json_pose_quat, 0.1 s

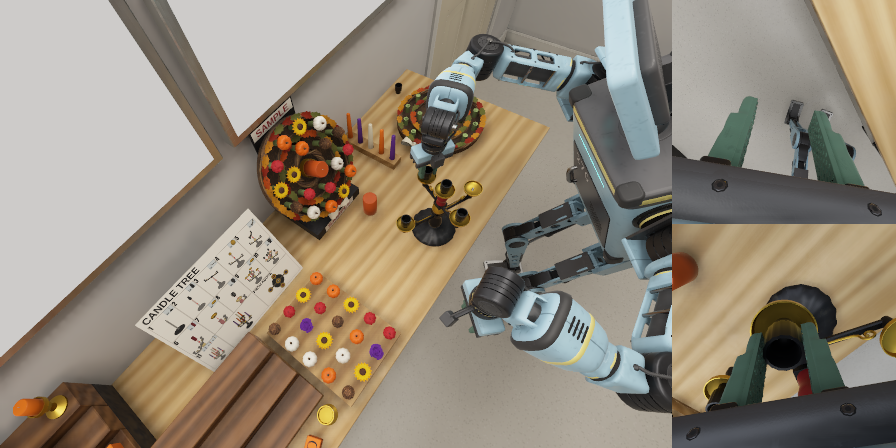R 545 -88 227, 0 0 -100, -95 -30 0, 30. L 519 361 270, 0 0 -100, 10 -99 0, 44. Base. Camera 750 533 1113, 8 -46 -88, -99 3 -11
{"right": {"position": [0.545, -0.088, 0.227], "rotation": [0.000, 0.805, -0.593, 0.000], "gripper": 0.030}, "left": {"position": [0.519, 0.361, 0.270], "rotation": [0.001, -0.999, -0.052, 0.000], "gripper": 0.044}, "base": [0.000, 0.000, 0.000]}

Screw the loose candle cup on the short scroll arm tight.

{"right": {"rotation": [0.000, 0.776, -0.631, 0.000], "gripper": 0.020}}
